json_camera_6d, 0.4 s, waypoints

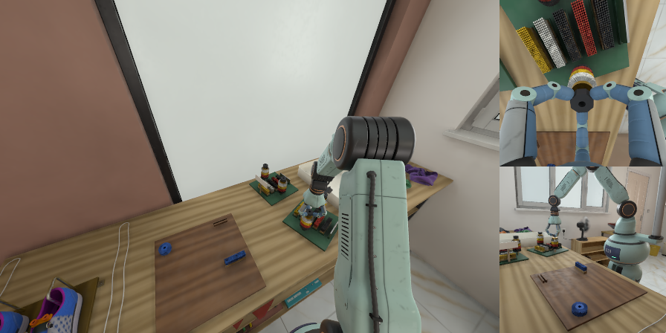R 282 224 792, 0 82 58, -7 57 -82, 28, tips 0 -23 132, 19 9 132, -19 10 132. Base. Camera 780, 0 -81 -58
{"arm": {"position": [0.282, 0.224, 0.792], "rotation": [0.998, 0.037, -0.053, -0.065, 0.574, -0.816], "gripper": 0.028, "thumb": [0.000, -0.023, 0.132], "index": [0.019, 0.009, 0.132], "middle": [-0.019, 0.010, 0.132]}, "base": [0.000, 0.000, 0.000]}

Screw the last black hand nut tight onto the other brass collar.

{"arm": {"position": [0.282, 0.225, 0.793], "rotation": [0.893, -0.255, 0.372, 0.450, 0.512, -0.731], "gripper": 0.038, "thumb": [0.000, -0.028, 0.132], "index": [0.023, 0.012, 0.132], "middle": [-0.023, 0.012, 0.132]}, "base": [0.000, 0.000, 0.000]}
